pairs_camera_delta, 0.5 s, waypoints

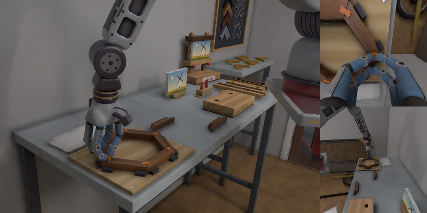R -152 118 759, -12 91 39, -61 25 -76, 3, tips 18 -7 146, 18 12 146, -18 4 146, -18 -7 146. Base. Camera 1252, 5 -94 -35

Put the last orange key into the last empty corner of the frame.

position x=-1 y=+0 z=+0 rotation rx=-0.5 ry=+0.2 rz=-0.5 grip=+2 thumb thumb_x=+0 thumb_y=-1 thumb_z=+0 index index_x=+0 index_y=+1 index_z=+0 middle middle_x=+0 middle_y=+1 middle_z=+0 ring ring_x=+0 ring_y=-1 ring_z=+0 | base forward=+0 left=+0 turn_left=+0.0
